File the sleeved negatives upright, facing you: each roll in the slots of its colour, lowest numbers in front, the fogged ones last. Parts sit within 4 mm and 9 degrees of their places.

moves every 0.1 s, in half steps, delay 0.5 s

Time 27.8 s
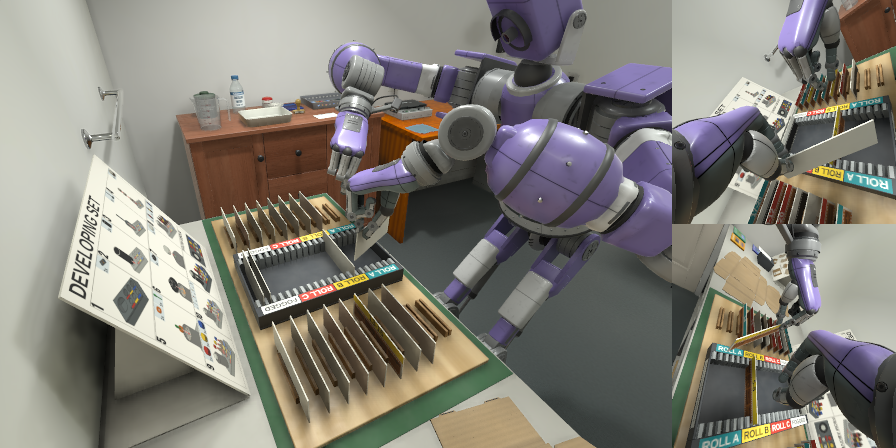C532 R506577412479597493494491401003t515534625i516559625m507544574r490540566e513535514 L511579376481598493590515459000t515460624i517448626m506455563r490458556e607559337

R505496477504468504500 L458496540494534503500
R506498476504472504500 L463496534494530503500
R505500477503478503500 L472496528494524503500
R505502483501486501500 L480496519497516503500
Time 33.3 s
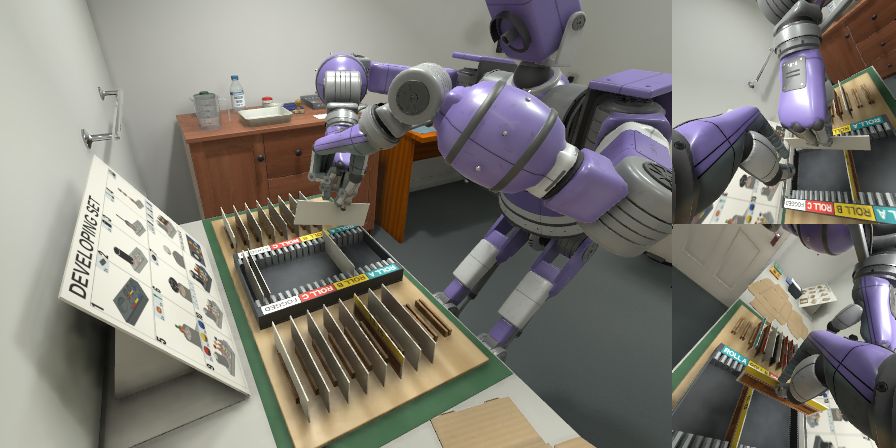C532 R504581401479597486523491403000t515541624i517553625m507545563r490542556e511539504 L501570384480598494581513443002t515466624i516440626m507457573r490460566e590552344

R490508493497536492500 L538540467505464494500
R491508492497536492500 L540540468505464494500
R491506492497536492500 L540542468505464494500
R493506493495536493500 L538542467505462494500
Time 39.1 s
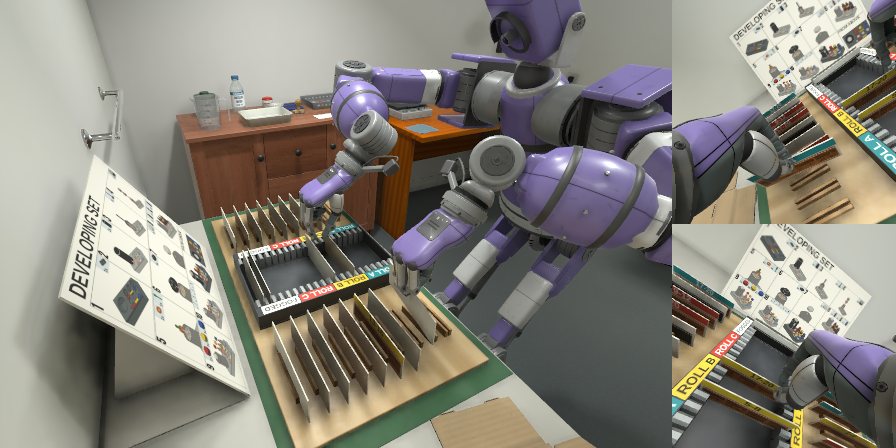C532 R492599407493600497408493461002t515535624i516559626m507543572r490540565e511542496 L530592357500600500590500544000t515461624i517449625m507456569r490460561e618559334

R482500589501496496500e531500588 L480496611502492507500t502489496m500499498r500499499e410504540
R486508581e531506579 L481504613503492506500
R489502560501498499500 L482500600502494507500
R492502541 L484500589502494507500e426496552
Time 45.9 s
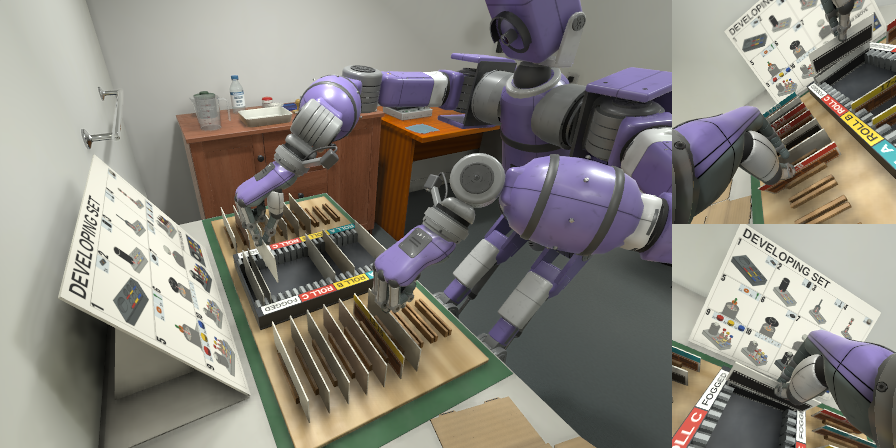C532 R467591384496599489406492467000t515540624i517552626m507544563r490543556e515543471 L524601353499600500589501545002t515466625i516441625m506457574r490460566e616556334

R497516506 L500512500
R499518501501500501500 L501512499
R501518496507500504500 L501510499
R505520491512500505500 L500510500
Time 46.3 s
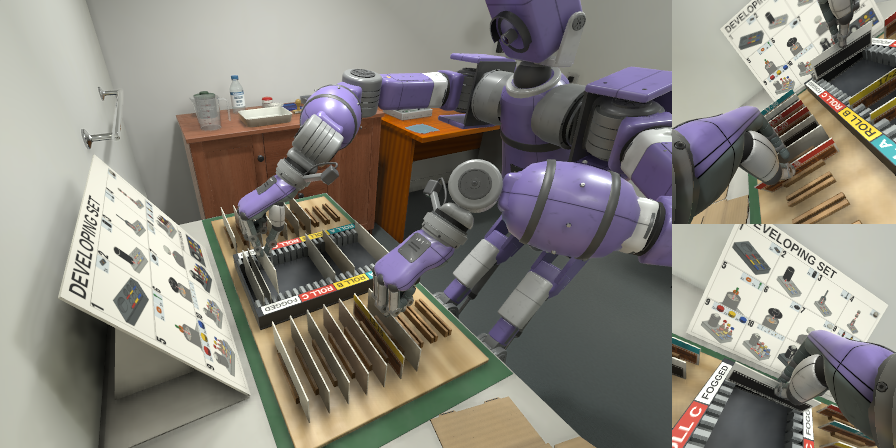C532 R467598384495599489406492468000t515540624i517552626m507544563r490543556e515546470 L524603353500600499590500544002t515466625i516441625m506457574r490460566e616557334

R505516491509500505500
R503514494507500504500 L500504500
hold
R501502499
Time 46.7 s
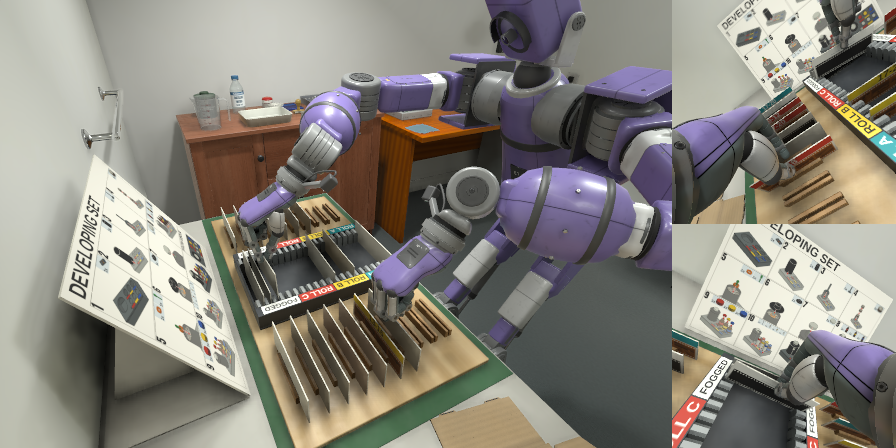C532 R467602385494599490406491468000t515540624i517552626m507544563r490543556e516548469 L524606353500600499590500544002t515466625i516441625m506457574r490460566e616558335

hold
hold
R500502500t502506498i501494498 Lt500494500i500505500
R500504500t499500500i500499500
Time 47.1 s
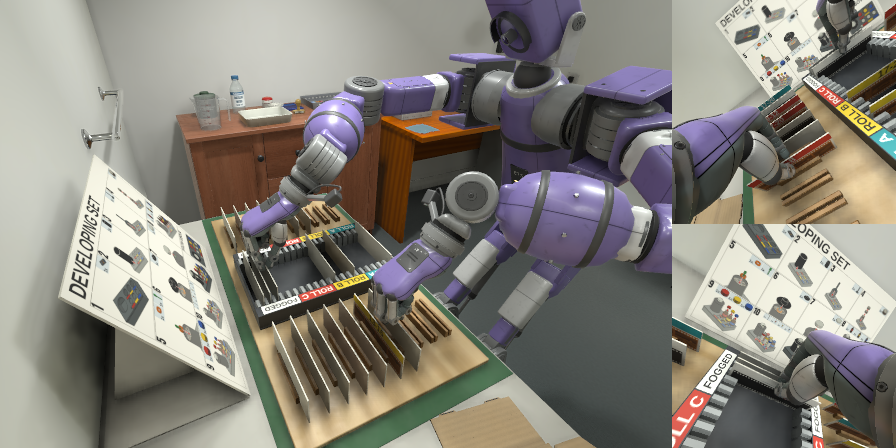C532 R468605384491600497406491467000t515540624i517552626m507544563r490543556e517549466 L524607353500600499590500544002t515466625i516441625m506457574r490460566e616559335

Rt500499500i500501500 Lt500494500i500505500
Rt500499500i500502500 Lt500495500i501505500
Rt501498500i500502500 Lt500494498i501506498m500500499
Rt500497500i499503500 Lt501491496i502510496m500500497r500500497
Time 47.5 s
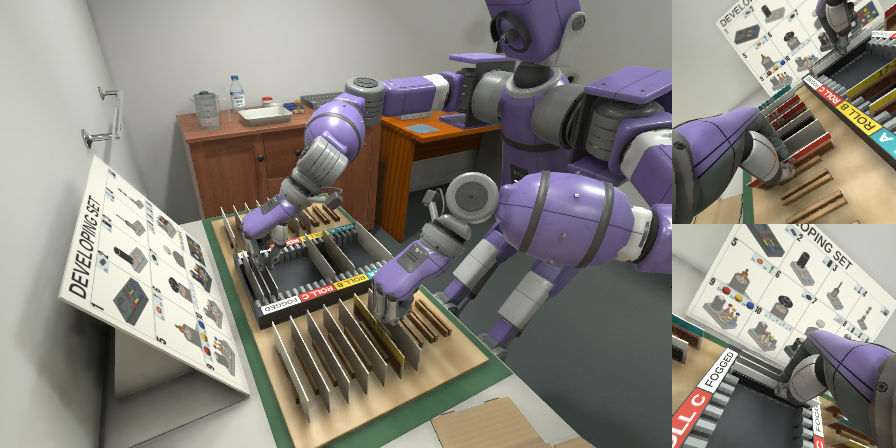C532 R468605384491600497406491467000t515540624i517552626m507544563r490543556e517549466 L524607353500600499590500544002t515466625i516441625m506457574r490460566e616559335

R500494500t500495500i499506500m500500503r500499504 L500494500t501488495i502512495
R500486503t500497500m500499504r500498506 L499484501i502511496m500500497r500500497
R502476521500498500500t500499500m500498505r500497507 L499464501m500500497r500500497
R505470542501498499500m499500506r500499505 L500448500m500500497
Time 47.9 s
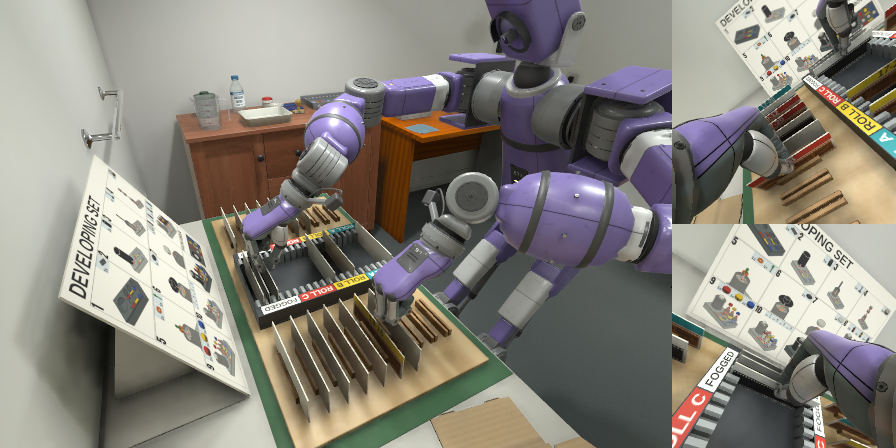C532 R468606384491600497406491467000t515538624i517554626m507544563r490543556e517549466 L524607353500600499590500544000t515460625i516446626m506457574r490460566e616559335

R509470568500496497500m499500505r500500504e475468575 L500438500m500500497r500500497
R514478583501496496500m500501504 L497438503
R516490598503494494500 L485448516501498501500t502489496m500500497r500499497
R516502607503494494500m500500502r500500501 L472464531501496501500e459484509
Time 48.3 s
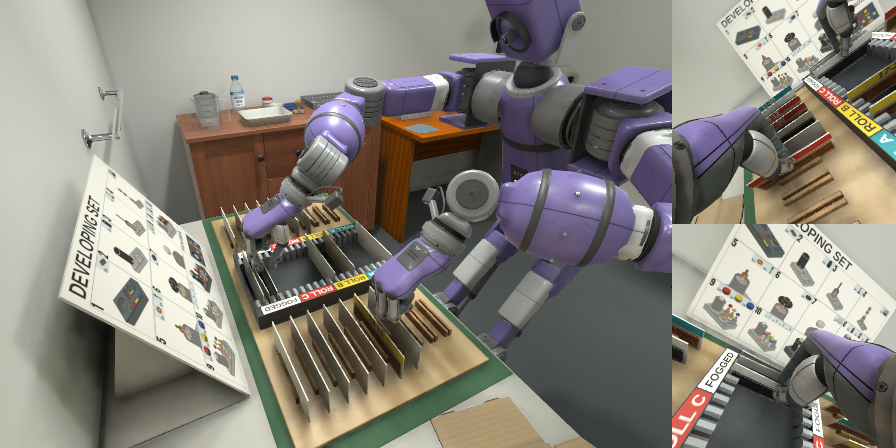C532 R468604384491600497406491467002t515534624i516558626m507544566r490541559e517548466 L524606353500600499590500544000t515459624i517447625m506457571r490460563e616558335

R514506610503494494500 L453482549502496504500m500500497r500499498e439490517
R515506608503494494500 L438494562502494504500e423498525
R517506610503494494500 L428502573503492506500m500499498r500499499e412504534
R517504610503494494500 L422500580502492507500e410506543
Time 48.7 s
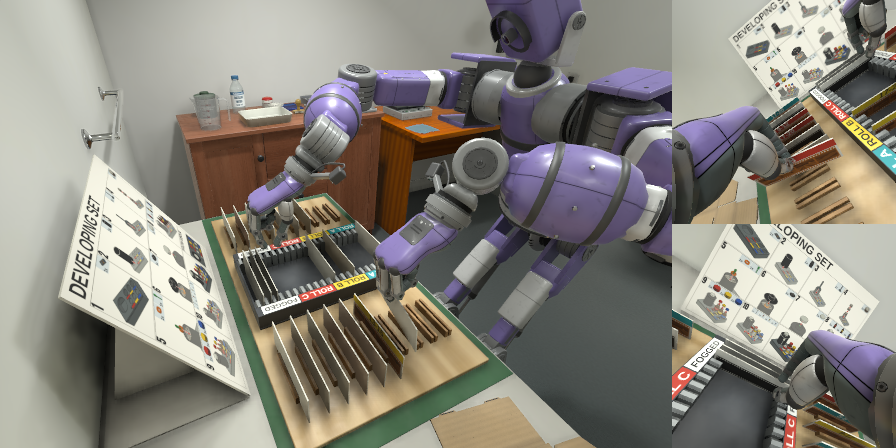C532 R470599397492600497407492465003t515534624i516560626m506543572r490540565e512543481 L524594354500600499590501544000t515459624i517447625m506457568r490460559e615554334

R515504600504494496500 L423500582502492507500e410504551
R514504589503494497500 L423502582502492507500e414500557
R510504566501496496500 L430502574502494507500
R506502546501498496500 L437500567502494507500
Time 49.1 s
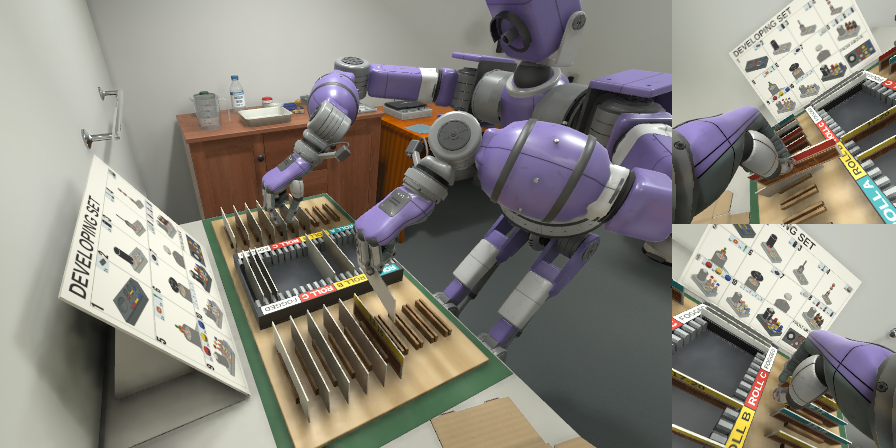C532 R473599419496600498408495461003t515534624i516560626m506543574r490540566e511542504 L515589363498600501588502547000t515459624i517447626m506457565r490458557e604552338

R504500522 L453498549502494507500
R502502507 L468502533
L482500516
hold
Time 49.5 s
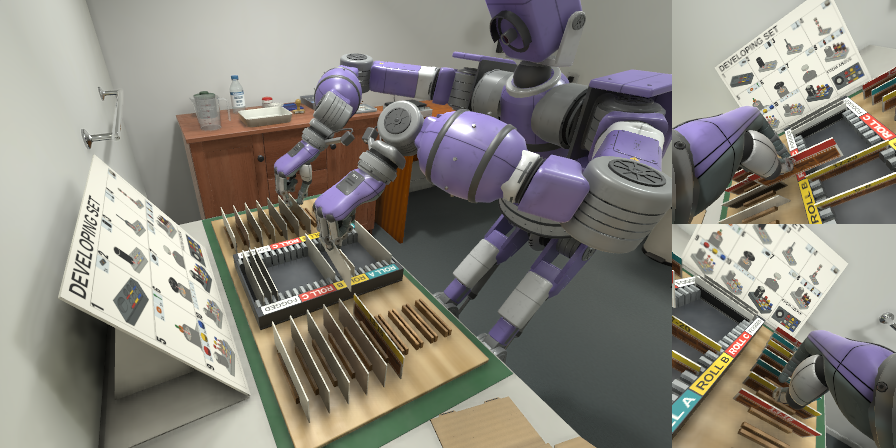C532 R477600440498600499410498456003t515534624i516560626m506543574r490540566e516542525 L498589380493600502585505552000t515459624i517447626m506456563r490458556e584552348

L500500500
L501500499501500501500
L500502500
R500502500 L500512500499498501500
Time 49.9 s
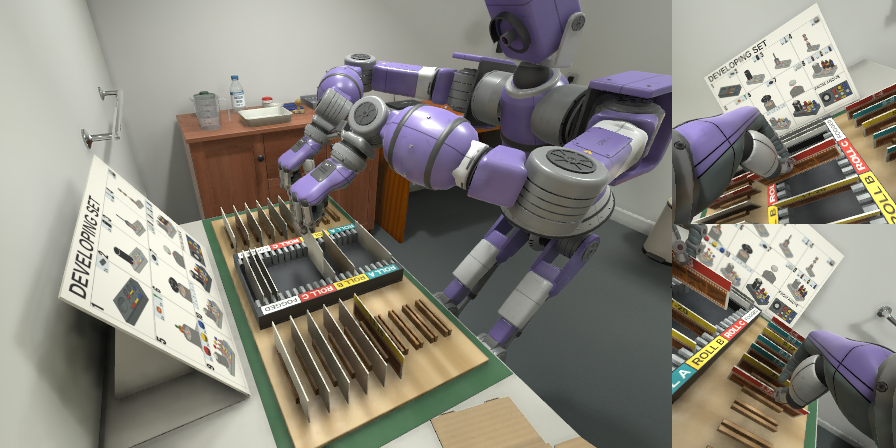C532 R478600447500600500410500456003t515534624i516560626m506543574r490540566e518543531 L488589392489599503583507555000t515459624i517447626m506456563r490458556e574553358

R500504500 L503522500t503489497m500499499r500499499
R500508500 L503530500499498501500
R500508500 L501532499499498501500
R500510500 L501532499499498501500e503510500
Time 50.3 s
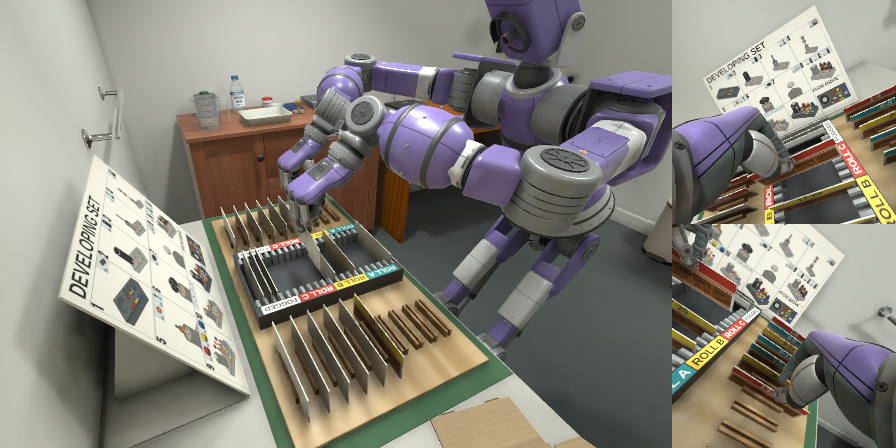C532 R478600447500600500410500456003t515534624i516560626m506543574r490540566e518543531 L487589392489599503583507555000t515459624i517447626m506456563r490458556e573553359

R500512500 L500528500
R500514500 L501524496
R501516501 L504520493
R500514500 L503516494
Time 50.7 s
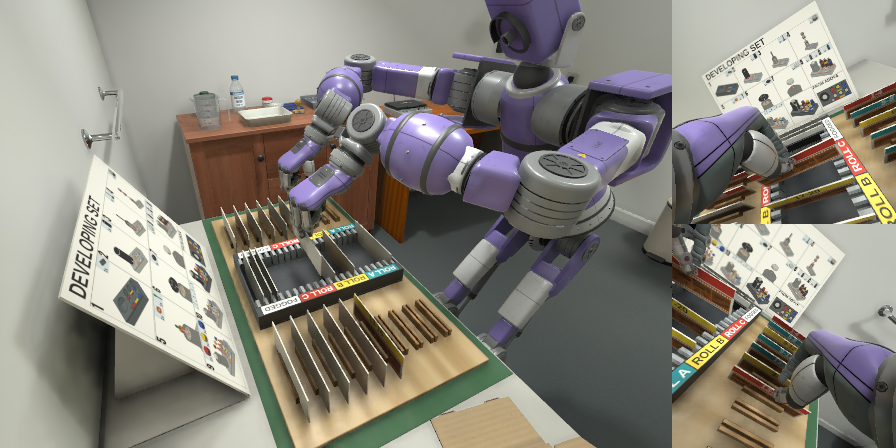C532 R478601447500600500410500456003t515534624i516560626m506543574r490540566e518544531 L487594392488599503582509557000t515459624i517447626m506455563r490457555e573557359

R500512500 L500516500499500499500
R500510500 L497518506493500496500
R500508500 L496518507488500495500
R500506500 L496516507490500496500
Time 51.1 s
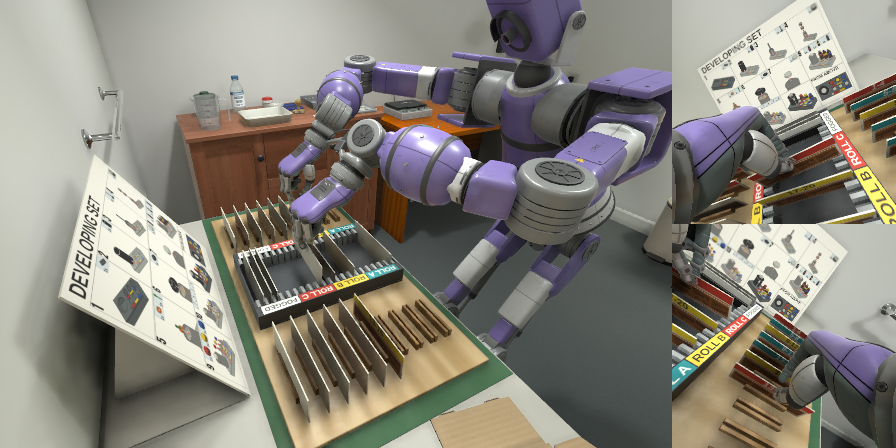C532 R478604447500600500410500456003t515534624i516560626m506543574r490540566e518544531 L487599392487599502582509557000t516459624i517447626m506455563r490457555e574558359

R500504500 L497514506493500496500
L497508503
hold
hold
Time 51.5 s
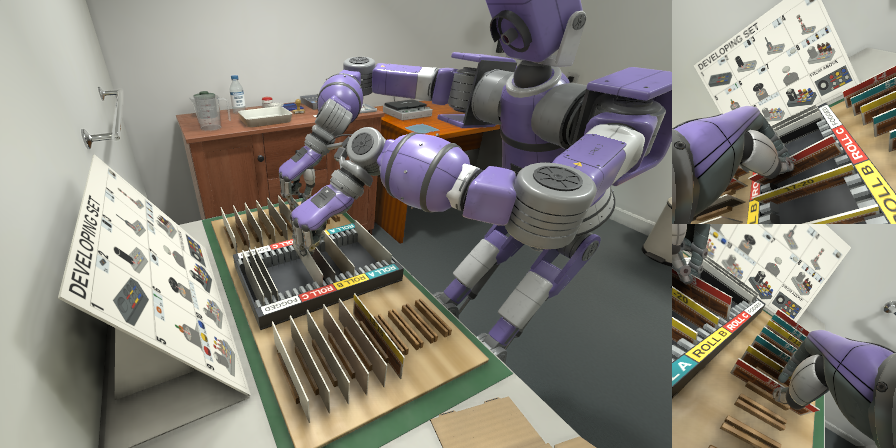C532 R478606447500600500410500456003t515534624i516560626m506543574r490540566e518545531 L487603392488599500582510557000t516459625i517447626m506455563r490457555e574560359

hold
Rt500505500i500494500 L501502501t501495498i500506498
L500504500t499500500i500501500
Rt500505500i501493499 Lt500501500i500499500
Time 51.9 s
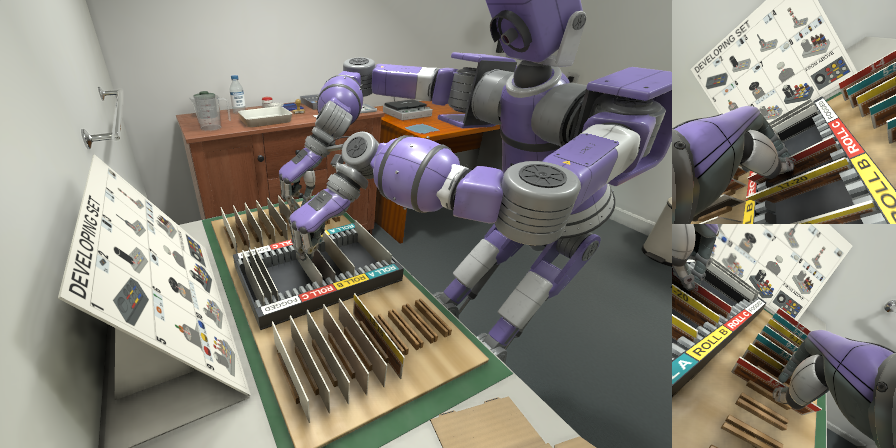C532 R478607447500600500410500456003t515534624i516560626m506543574r490540566e518546531 L487605392491599494582511556000t516459625i517447626m506455563r490457555e571560362

Rt500504500i501495499 Lt501501500i501498500
Rt500504500 Lt501502500i500498500
Rt500503499i500496499 Lt501503500i500497500
R500494500t500507497i501491497m500500498r500500498 L500494500t500505500i499495500m500501504r500502504
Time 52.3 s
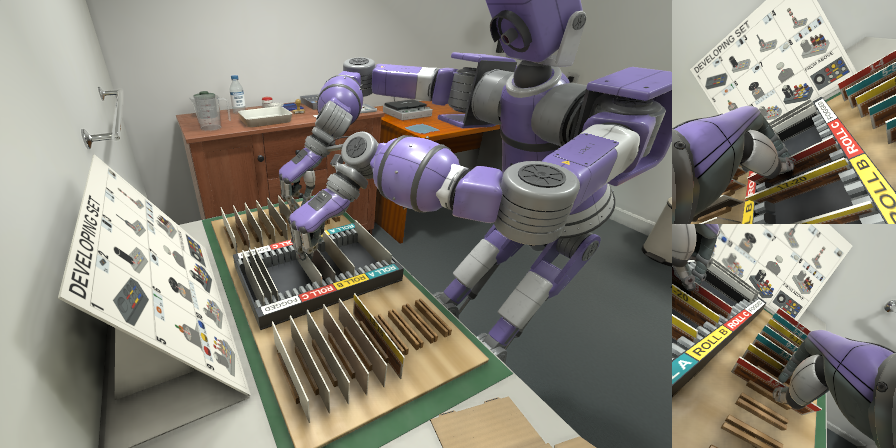C532 R478607447500600500410500456000t515536624i516557626m506543574r490540566e518546531 L487606393491599494582511556000t515459625i517447626m506455563r490457555e571560362

R500484500t501510495i502487495m500500497r500500497 L503486497i499496500r500503506
R500464500m500500497e501482501 L512476484m500501507r500502508
R501448499t501512496m500500497r500500497e503472503 L524470465501502499500m500500503e525480466
R501436499m500500497r500500497 L540472441501504496500m500502505r500500504e543476450
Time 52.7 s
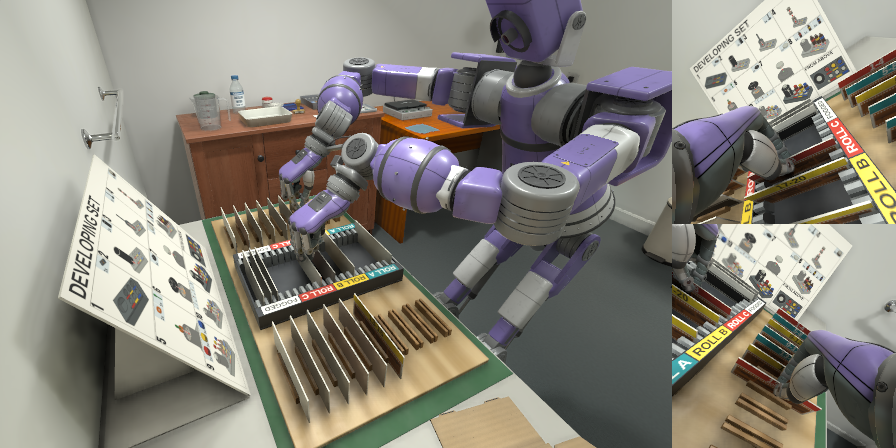C532 R478607447500600500410500456000t515539625i516554626m506543574r490540566e518546531 L487606393491599494582511556000t516461625i517445626m506455563r490457555e571560362

R501438496m500500497 L549478425501506496500m500501504
R501450482m500500497r500500497 L557492414504508496500r500500502
R501464463499502501500 L562500408504508496500m500500502
R503480440496504502500t502511496m500500497r500501497 L563506403503506494500m500499502e588496445
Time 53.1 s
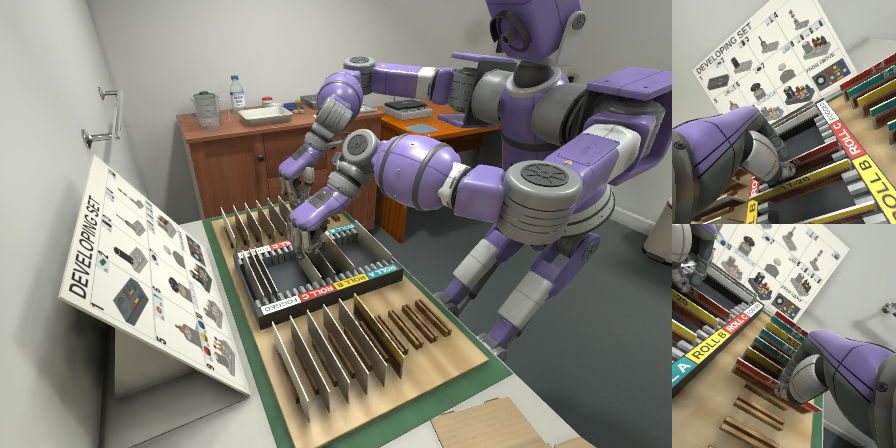C532 R478604447500600500410500456000t515540624i517551625m506543571r490540563e518544531 L487603392491599494582511556003t515466625i516440626m506456567r490459561e572559361

R502494423496506502500 L563506403503506494500e586492453
R503502413496506502500 L562506408503508494500e587494460
R504502406494506503500m500501498r500501499 L562506408503508494500e588494466
R504500404494506503500 L557504414504506496500e577492475
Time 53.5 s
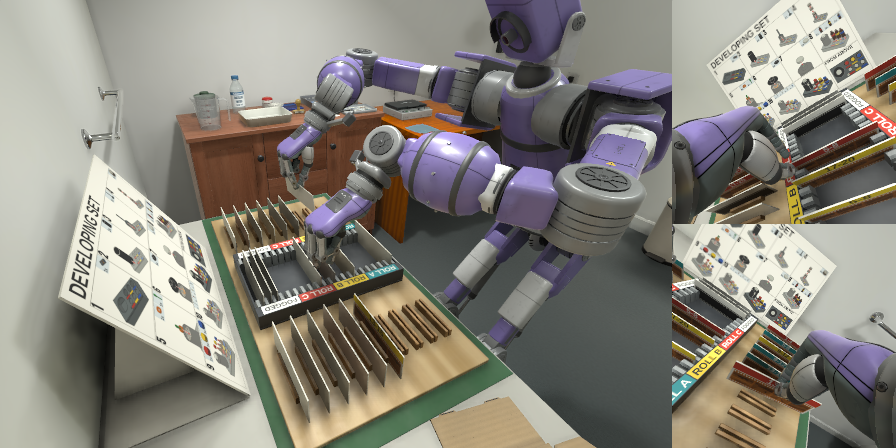C532 R478591445500600500410500456000t515540624i517552625m506543567r490540560e518539530 L497599377493600496585508553002t516466625i516440626m506457573r490459565e584556349

R504500404494506503500 L550504424503504497500
R504500404493506502500m500501499r500501499e494496408 L538502440500504497500
R504502406493506502500 L525502461500504497500
R503500413494506503500 L513502482501502499500
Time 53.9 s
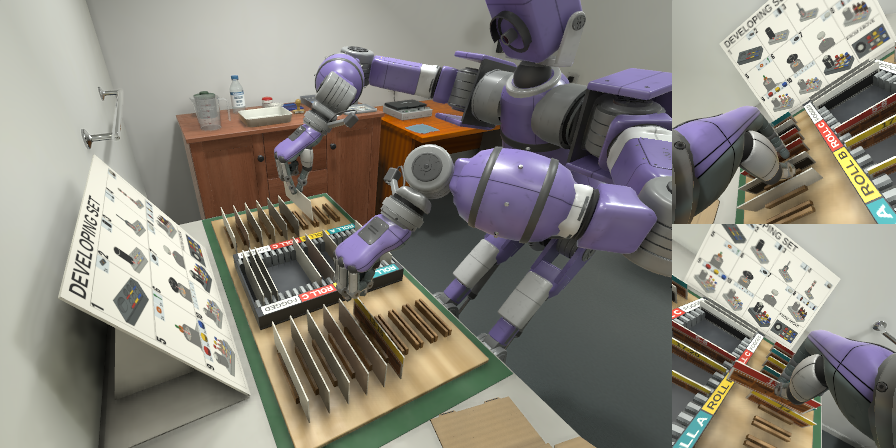C532 R478589430499600497409498459000t515540624i517552625m506543565r490541557e514537517 L511600357497600498587504548003t516466625i516440626m506456574r490459566e603556338

R505500423494504503500 L504500496
R503500440
R502500459496502502500
R501500482
